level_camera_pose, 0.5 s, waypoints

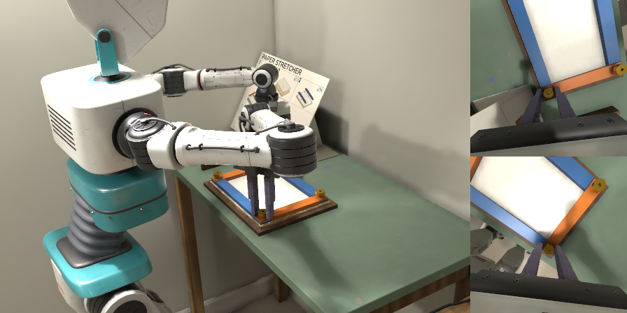R 21 722 1188, 0 100 0, 83 -1 -56, 33. L 57 722 1502, 0 100 0, -95 0 -30, 33. Base. Camera 771, -3 43 90, 100 7 0
R505681547500600500583499444033 L514680626500600500405500470033 B500500500

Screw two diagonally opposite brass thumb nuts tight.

R505681547500600500584500554033 L514680625500600500489500401033 B499500500
